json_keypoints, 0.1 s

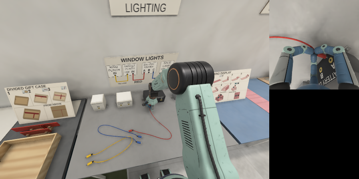R 513 -22 30, 4 -1 -100, 100 -5 4, 5, tips 0 -10 132, 9 4 133, -10 5 132. Base. Head -9 43. Camera 55 197 705, 72 -12 -68, -16 -99 0
{"arm": {"points": [508.4, -20.6, 150.3, 500.9, -21.2, 29.9, 525.5, -22.3, 30.9], "thumb": [0.0, -9.8, 131.6], "index": [8.9, 3.9, 132.6], "middle": [-10.2, 4.8, 132.3]}, "base": [0.0, 0.0, 0.000], "head": [-0.163, 0.749]}

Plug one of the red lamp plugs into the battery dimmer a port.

{"arm": {"points": [515.3, -26.1, 149.2, 511.2, -25.9, 28.9, 531.2, -26.9, 29.9], "thumb": [0.0, -9.1, 130.4], "index": [5.2, 3.1, 130.6], "middle": [-8.2, 4.7, 131.1]}, "head": [-0.164, 0.748]}
